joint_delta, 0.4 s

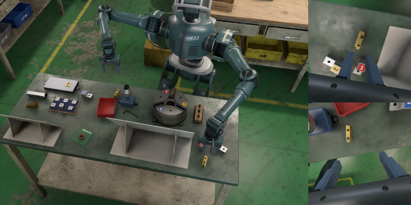R joints 127 80 -125 121 -85 88 21, 358 -358 158, 1 -1 -100, 31 -95 1, 81. L joints 100 38 -117 59 108 -78 27, 587 342 111, -1 -1 -100, 19 -98 1, 26. Torso joints 385. Base. Camera 1384 432 1326, -59 -29 -75, -45 90 1

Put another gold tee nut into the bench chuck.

R333421525500428371734444 L433441515374508517433500 B500500500
